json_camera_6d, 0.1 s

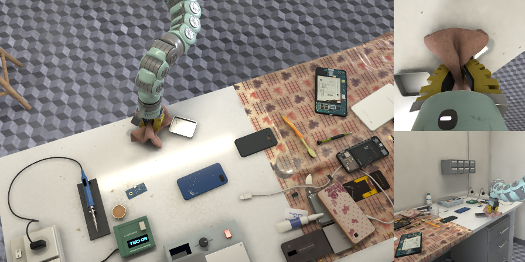R -151 -21 1243, -8 64 77, -97 -23 8, 12. Camera 1140, 1 -43 -91
{"arm": {"position": [-0.151, -0.021, 1.243], "rotation": [-0.226, 0.736, -0.638, -0.970, -0.226, 0.083], "gripper": 0.012}}

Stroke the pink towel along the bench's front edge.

{"arm": {"position": [-0.168, -0.016, 1.243], "rotation": [-0.221, 0.736, -0.640, -0.972, -0.222, 0.080], "gripper": 0.010}}
